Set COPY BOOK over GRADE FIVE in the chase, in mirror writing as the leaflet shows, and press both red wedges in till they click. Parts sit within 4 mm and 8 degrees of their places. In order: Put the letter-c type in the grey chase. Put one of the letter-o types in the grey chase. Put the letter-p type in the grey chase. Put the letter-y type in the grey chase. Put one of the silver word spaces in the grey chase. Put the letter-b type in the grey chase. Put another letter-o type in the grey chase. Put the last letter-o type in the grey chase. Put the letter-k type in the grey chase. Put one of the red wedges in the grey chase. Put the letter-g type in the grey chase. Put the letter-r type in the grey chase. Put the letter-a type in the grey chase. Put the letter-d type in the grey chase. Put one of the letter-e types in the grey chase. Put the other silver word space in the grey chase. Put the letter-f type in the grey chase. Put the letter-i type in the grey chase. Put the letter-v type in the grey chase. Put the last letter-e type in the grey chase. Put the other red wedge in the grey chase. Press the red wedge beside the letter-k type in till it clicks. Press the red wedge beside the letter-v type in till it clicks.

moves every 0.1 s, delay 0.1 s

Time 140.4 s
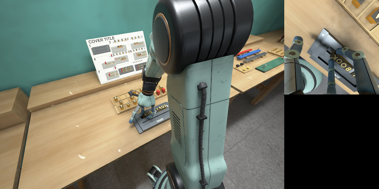C544 R500632348489598483577520561074t500413645i520511645m478511647e516511296

Ri504502502m503498501
Ri501500502m504498501
Ri498498501
Ri497498501m501500500
Ri497498501m499502499
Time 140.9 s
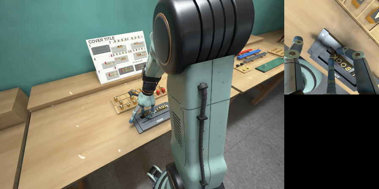C544 R500632348489598483577519561072t500413645i521511646m481509648e516511296

hold
R500496500i502502500m497502499
R501487501i504503500m498501500
R505477508500501500500
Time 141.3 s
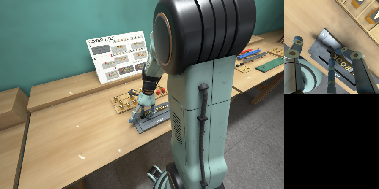C544 R500630349489598483577519561073t500413645i520511647m479511647e516511294

R512469518501502501500
R520469528501503501500i500501500m500501500
R525475536501504500500
R528482542501504500500
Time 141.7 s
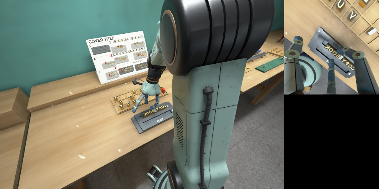C544 R507617360487598485579519558075t500413645i521512646m479512647e518511295

R529488544501504500500
R530493543501504500500
R530497544501504500500
R529501544502504501500
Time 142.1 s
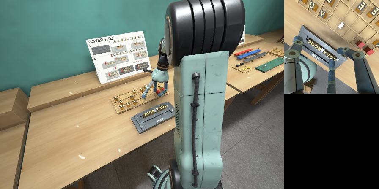C544 R519614376485598486582520553075t500413645i521512646m479512647e521514305

R530505545502504501500
R528511543502504500500
R525518540502504500500
R518521530
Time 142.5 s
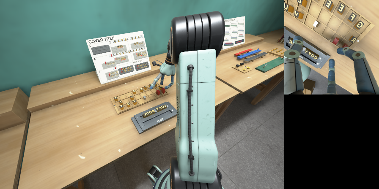C544 R531617395483598489585520549075t500413645i521512646m479512647e526522321

R510521517501502500500
R503516506
R499509501
hold
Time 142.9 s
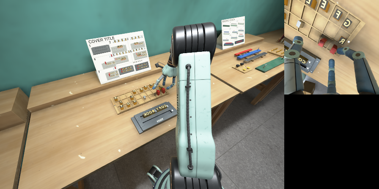C544 R534624402483598490586520547075t500413645i521512646m479512647e530528330

R499501500
hold
hold
R498505499
R496510498501499499500
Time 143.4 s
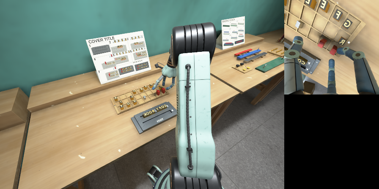C544 R534626402483598490586520547075t500413645i521512646m479512647e530529330

R495511498
R496509498
R498507499
R499504500
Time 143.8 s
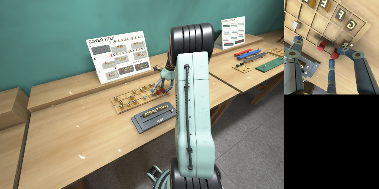C544 R532630401484598491586518548075t500413645i521512646m479512647e529529330

hold
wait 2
Ri497498501m505497500
hold
Ri496498500
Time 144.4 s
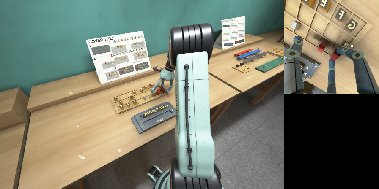C544 R532630401484598491586518548073t500413645i520512647m481511647e529529330

Ri495497499m503498499
Rm503498499
Ri495497499m504498498
Ri495497499m506498498
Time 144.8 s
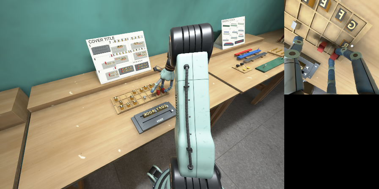C544 R532630401484598491586518548068t500413645i517509647m483509647e529529330

Ri494498499m508498497
Ri493499498m509498497
Ri491500497m509499497
Ri490501496m509500497
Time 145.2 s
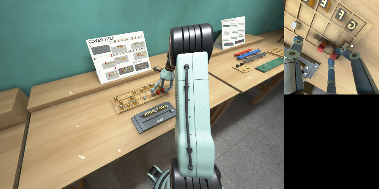C544 R532630401484598491586518548067t500413645i517508648m485508647e529529330

hold
R500499499
R499491498
R497480496500500501500
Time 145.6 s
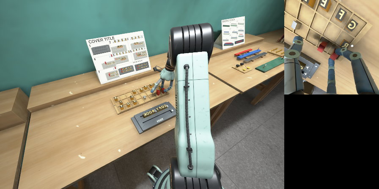C544 R532629401484598491586518548067t500413645i517510647m484508647e528528329

R491471486501500501500
R485467475503500502500
R478471465503500502500
R475478459503501502500
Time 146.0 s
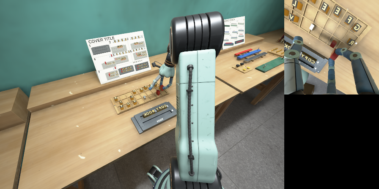C544 R527617393482598494586519548067t500413645i517510647m484508647e526522321

R473485456503501502500
R472490454504501503500
R471495454504500503500
R471498455503500503500
